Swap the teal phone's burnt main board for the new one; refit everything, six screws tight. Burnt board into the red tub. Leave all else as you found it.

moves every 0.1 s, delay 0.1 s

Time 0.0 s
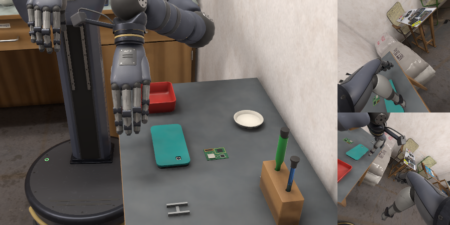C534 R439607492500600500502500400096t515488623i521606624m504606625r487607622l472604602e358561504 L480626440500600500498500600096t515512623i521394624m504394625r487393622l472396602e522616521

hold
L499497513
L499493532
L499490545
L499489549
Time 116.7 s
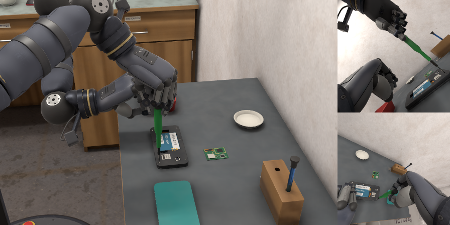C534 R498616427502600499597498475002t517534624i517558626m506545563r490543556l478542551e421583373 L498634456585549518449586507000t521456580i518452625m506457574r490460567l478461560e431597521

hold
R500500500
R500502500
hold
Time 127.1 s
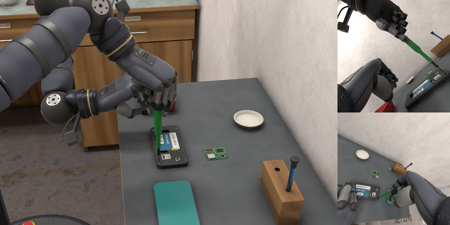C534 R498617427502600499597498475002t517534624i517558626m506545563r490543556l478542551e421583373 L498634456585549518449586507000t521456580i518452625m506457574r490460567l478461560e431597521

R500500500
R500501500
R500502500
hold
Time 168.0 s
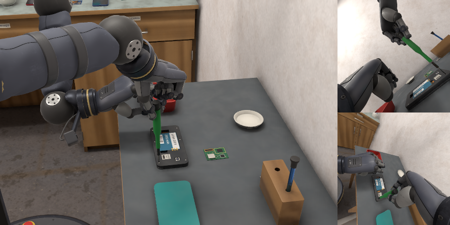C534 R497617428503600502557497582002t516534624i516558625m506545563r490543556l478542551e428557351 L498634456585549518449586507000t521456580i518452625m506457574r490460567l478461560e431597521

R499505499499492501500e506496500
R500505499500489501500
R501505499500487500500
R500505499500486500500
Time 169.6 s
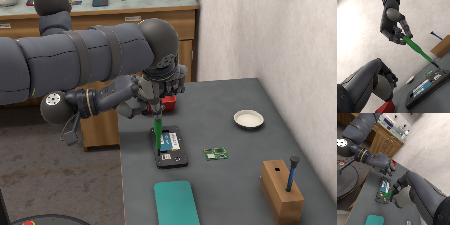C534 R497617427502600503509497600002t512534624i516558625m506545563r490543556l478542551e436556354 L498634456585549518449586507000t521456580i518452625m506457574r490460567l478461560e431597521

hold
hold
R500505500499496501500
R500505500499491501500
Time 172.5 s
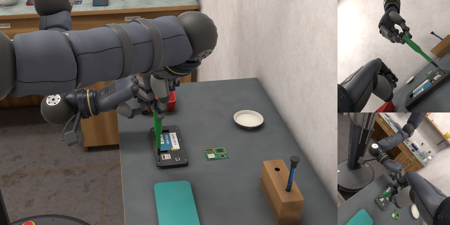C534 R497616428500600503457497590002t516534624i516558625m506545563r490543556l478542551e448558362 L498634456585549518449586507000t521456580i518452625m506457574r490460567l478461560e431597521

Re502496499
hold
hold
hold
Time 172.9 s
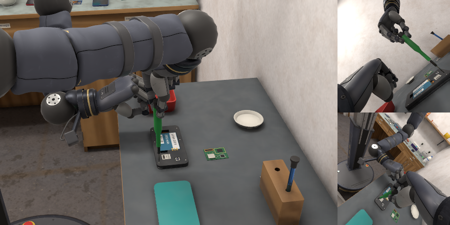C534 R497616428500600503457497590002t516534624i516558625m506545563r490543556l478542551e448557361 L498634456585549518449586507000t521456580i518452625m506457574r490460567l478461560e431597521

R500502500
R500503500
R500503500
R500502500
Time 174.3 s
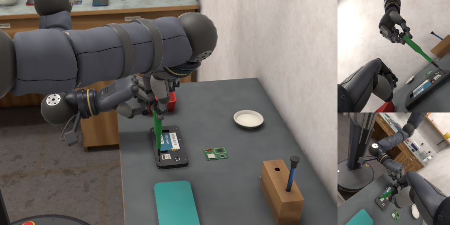C534 R497617427500600503457497590002t516534624i516558625m506545563r490543556l478542551e448557362 L498634456585549518449586507000t521456580i518452625m506457574r490460567l478461560e431597521

hold
R500501500
hold
hold
R500500500
R500499500
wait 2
R499501500
hold
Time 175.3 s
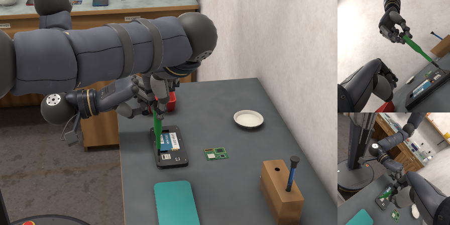C534 R497617427500600503457497590002t516534624i516558625m506545563r490543556l478542551e448557361 L498634456585549518449586507000t521456580i518452625m506457574r490460567l478461560e431597521

R500501500
hold
hold
hold
R500500500
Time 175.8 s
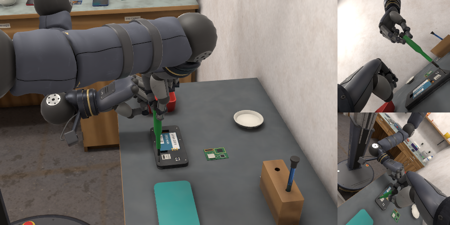C534 R497617427500600503457497590002t516534624i516558625m506545563r490543556l478542551e448557361 L498634456585549518449586507000t521456580i518452625m506457574r490460567l478461560e431597521

R499499500
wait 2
R500501501
R500502501
hold
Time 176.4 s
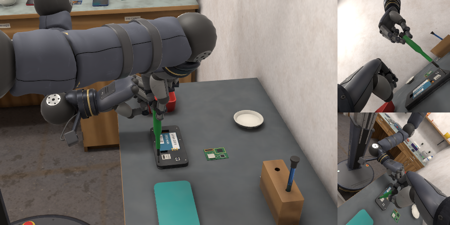C534 R497617428500600503457497590002t516534624i516558625m506545563r490543556l478542551e448557361 L498634456585549518449586507000t521456580i518452625m506457574r490460567l478461560e431597521

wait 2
R500500500
R500499500
hold
R501500501
hold
R500501501
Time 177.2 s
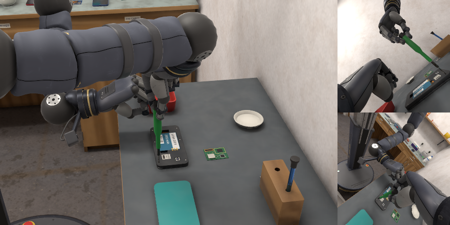C534 R497617428500600503457497590002t516534624i516558625m506545563r490543556l478542551e448557362 L498634456585549518449586507000t521456580i518452625m506457574r490460567l478461560e431597521

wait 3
R500500500
R500499500
hold
R501500500i505473487
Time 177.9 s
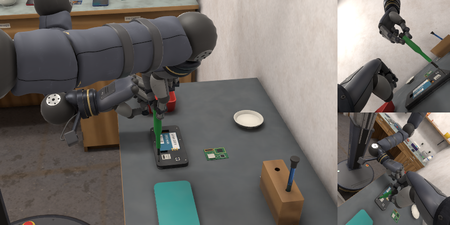C534 R497617428500600503457497590002t516534624i516558625m506545563r490543556l478542551e448557362 L498634456585549518449586507000t521456580i518452625m506457574r490460567l478461560e431597521

hold
R500501500
hold
hold
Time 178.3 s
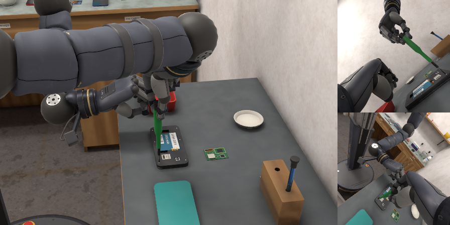C534 R497617428500600503457497590002t516534624i517558625m506545563r490543556l478542551e448557362 L498634456585549518449586507000t521456580i518452625m506457574r490460567l478461560e431597521

hold
R500500500
R500499500
hold
R499500500
R499501500
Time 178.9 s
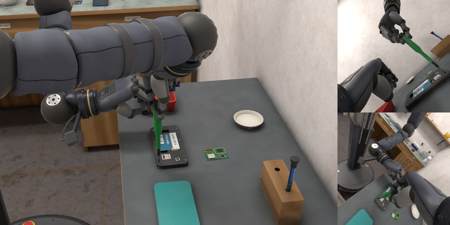C534 R497617428500600503457497590002t515534624i517558625m506545563r490543556l478542551e448557362 L498634456585549518449586507000t521456580i518452625m506457574r490460567l478461560e431597521

hold
R500501500
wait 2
R500500500
R500499500t505528488
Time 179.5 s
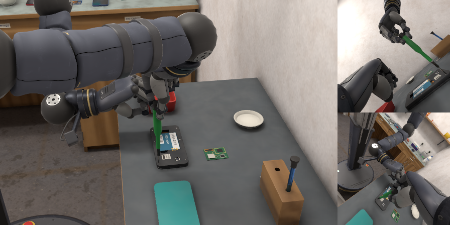C534 R497617428500600503457497590002t515534624i517558625m506545563r490543556l478542551e448557362 L498634456585549518449586507000t521456580i518452625m506457574r490460567l478461560e431597521

hold
R500500501
R500501501
hold
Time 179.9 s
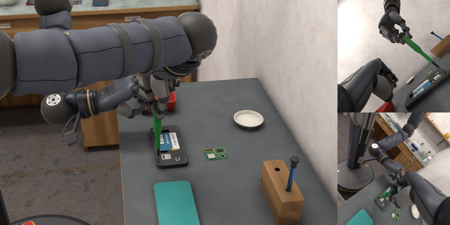C534 R497617428500600503457497590002t516534624i517558625m506545563r490543556l478542551e448557362 L498634456585549518449586507000t521456580i518452625m506457574r490460567l478461560e431597521

R500501500
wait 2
R500500500
R500499500
hold
R500500501
R500501501
hold
R500501500
hold
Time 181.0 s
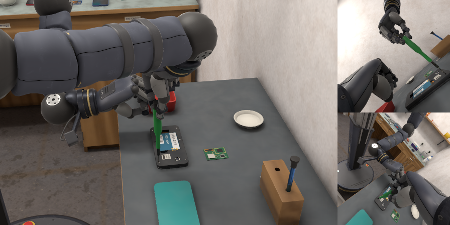C534 R497617428500600503457497590002t516534624i517558625m506545563r490543556l478542551e448557362 L498634456585549518449586507000t521456580i518452625m506457574r490460567l478461560e431597521

hold
R500500500
R500499500
hold
hold
R500501500
hold
R500501501
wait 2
Rt506529488
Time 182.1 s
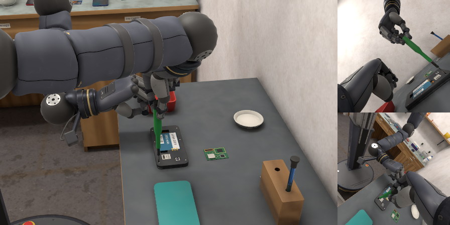C534 R497617428500600503457497590002t516534624i517558625m506545563r490543556l478542551e448557362 L498634456585549518449586507000t521456580i518452625m506457574r490460567l478461560e431597521

hold
hold
R500500500
R500499500
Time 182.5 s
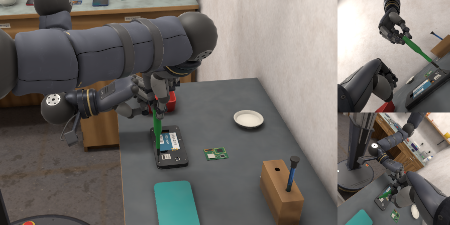C534 R497617428500600503457497590002t518534624i517558625m506545563r490543556l478542551e448557362 L498634456585549518449586507000t521456580i518452625m506457574r490460567l478461560e431597521

hold
hold
R500501500t503528487
R500502500
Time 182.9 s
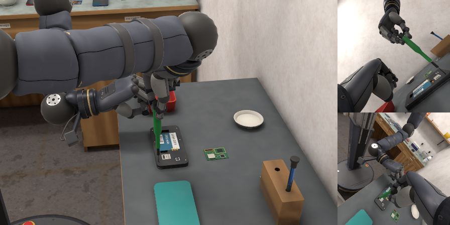C534 R498617428500600503457497590002t518534624i517558626m506545563r490543556l478542551e448557362 L498634456585549518449586507000t521456580i518452625m506457574r490460567l478461560e431597521

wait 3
R500500500
R500499500
Rt502528488i505472486
hold
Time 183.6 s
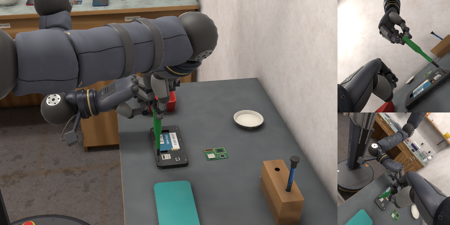C534 R498617428500600503457497590002t518534624i517558626m506545563r490543556l478542551e448557362 L498634456585549518449586507000t521456580i518452625m506457574r490460567l478461560e431597521

R500501500
hold
R500501500
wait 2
R500500500t501528488
R500499500
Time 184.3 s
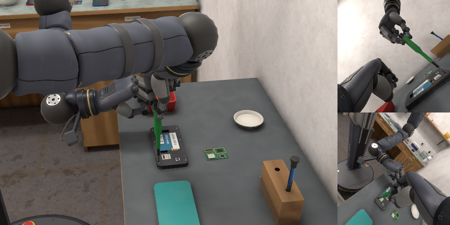C534 R498617428500600503457497590002t518534624i516558625m506545563r490543556l478542551e448557362 L498634456585549518449586507000t521456580i518452625m506457574r490460567l478461560e431597521

hold
R500500501
R500501501
hold
R500501500
hold
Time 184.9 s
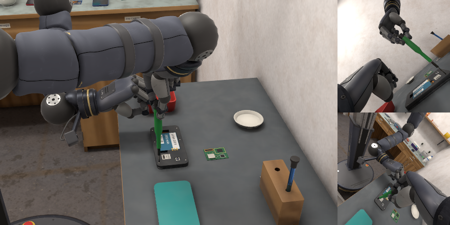C534 R498617428500600503457497590002t517534624i516558625m506545563r490543556l478542551e449558362 L498634456585549518449586507000t521456580i518452625m506457574r490460567l478461560e431597521

hold
R500503500
R500504499
R500505498
R500506498
hold
Rt501528488
hold
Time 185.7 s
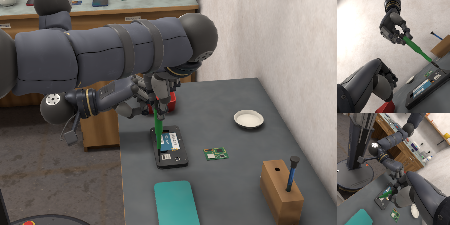C534 R498617428500600503457497590002t517534624i516558625m506545563r490543556l478542551e449558362 L497634456585549518449586507000t521456580i518452625m506457574r490460567l478461560e431597521

hold
R500504500
R499502500
R499501500
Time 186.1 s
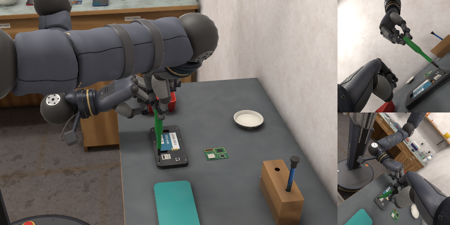C534 R498617428500600503457497590002t515534624i516558625m506545563r490543556l478542551e449558362 L498634456585549518449586507000t521456580i518452625m506457574r490460567l478461560e431597521

R499500500
R500498501
R500497501
R500497500
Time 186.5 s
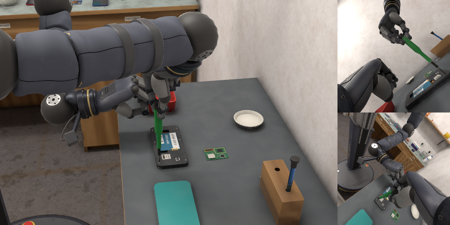C534 R498617428500600503457497590002t515534624i516558625m506545563r490543556l478542551e449558362 L498634456585549518449586507000t521456580i518452625m506457574r490460567l478461560e431597521

hold
R500499500
hold
hold
R500500500500510501500
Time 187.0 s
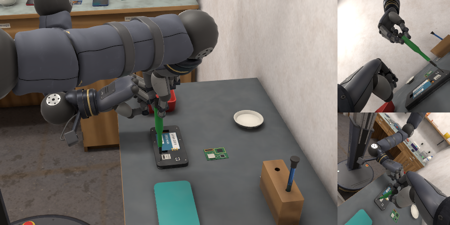C534 R498616428500600503457497590002t514534624i516558625m506545563r490543556l478542551e449557362 L498634456585549518449586507000t521456580i518452625m506457574r490460567l478461560e431597521

R501499499501522502500
R500500498501534502500
R499500499500543500500e470493477
R499500499500546500500
